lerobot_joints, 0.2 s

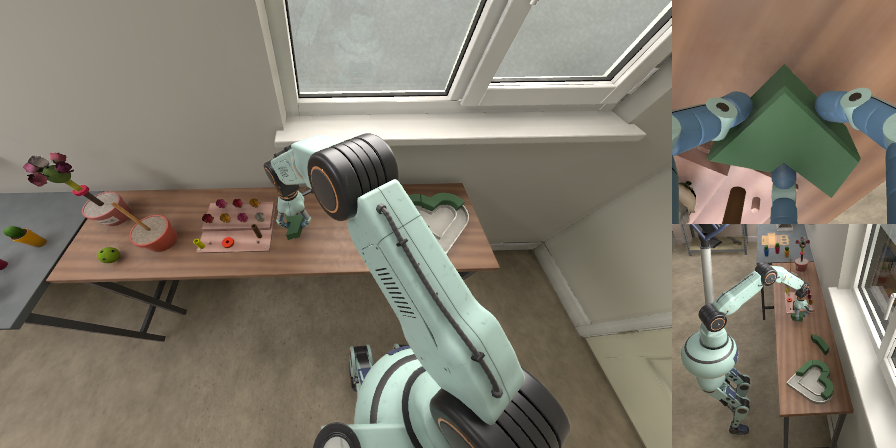R joints -33 54 72 -5 48 -147, 499 344 70, -1 0 -100, -100 -6 1, 47, tips 0 -31 147, 27 15 146, -28 16 147. Torso joints 286. Base. Camera 41 208 763, 53 -1 -85, -3 -100 0
{"j1.pos": -33.3, "j2.pos": 54.3, "j3.pos": 71.7, "j4.pos": -5.3, "j5.pos": 48.5, "j6.pos": -146.9, "grip.pos": 33, "thumb_x.pos": 0.0, "thumb_y.pos": -31.2, "thumb_z.pos": 146.6, "index_x.pos": 27.2, "index_y.pos": 15.3, "index_z.pos": 146.3, "middle_x.pos": -27.6, "middle_y.pos": 15.9, "middle_z.pos": 146.9, "t1.pos": 285.7, "forward.pos": 0.0, "left.pos": 0.0, "turn_left.pos": 0.0}

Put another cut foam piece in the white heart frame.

{"j1.pos": -30.8, "j2.pos": 49.2, "j3.pos": 79.4, "j4.pos": -5.1, "j5.pos": 45.7, "j6.pos": -141.3, "grip.pos": 22, "thumb_x.pos": 0.0, "thumb_y.pos": -28.5, "thumb_z.pos": 145.9, "index_x.pos": 23.7, "index_y.pos": 13.4, "index_z.pos": 144.9, "middle_x.pos": -23.0, "middle_y.pos": 13.2, "middle_z.pos": 145.5, "t1.pos": 285.7, "forward.pos": -0.1, "left.pos": 0.2, "turn_left.pos": 0.0}
